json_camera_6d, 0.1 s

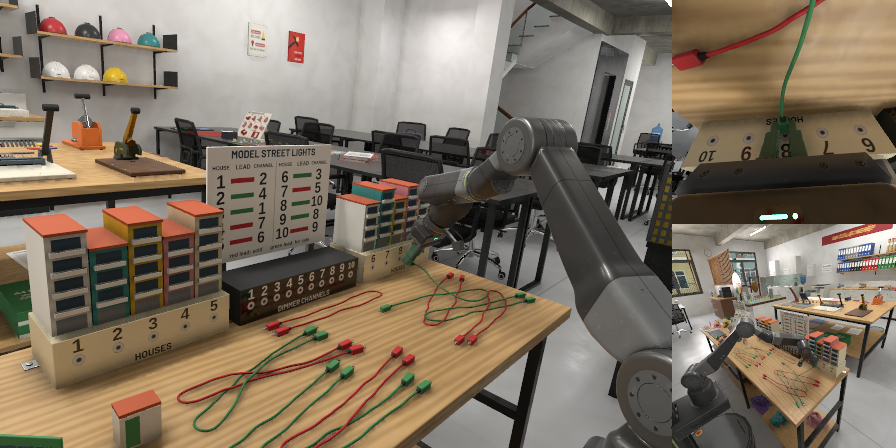R 204 98 1295, -43 71 56, -69 14 -71, 12. Base. Camera 466, 8 -96 -26
{"arm": {"position": [0.204, 0.098, 1.295], "rotation": [0.579, 0.691, -0.433, -0.692, 0.136, -0.709], "gripper": 0.012}, "base": [0.000, 0.000, 0.000]}

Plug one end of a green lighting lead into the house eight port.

{"arm": {"position": [0.198, 0.095, 1.301], "rotation": [0.580, 0.691, -0.432, -0.692, 0.137, -0.709], "gripper": 0.000}, "base": [0.000, 0.000, 0.000]}
